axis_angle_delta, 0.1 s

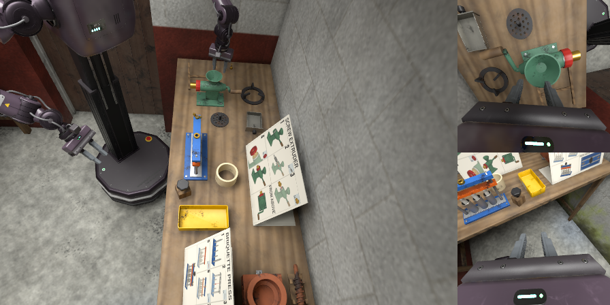R 354 -265 216, 66 26 -71, 38 -93 0, 31. L 297 451 218, 0 0 -100, -90 -44 0, 44. Base. Camera 1013 -413 1162, -30 47 -83, 73 68 12

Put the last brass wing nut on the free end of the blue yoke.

right position: 0.0 0.0 0.0
left position: -2.2 4.8 -0.2; rotation: -0.06 0.05 1.00 1.5
base: 0.0 0.0 0.0
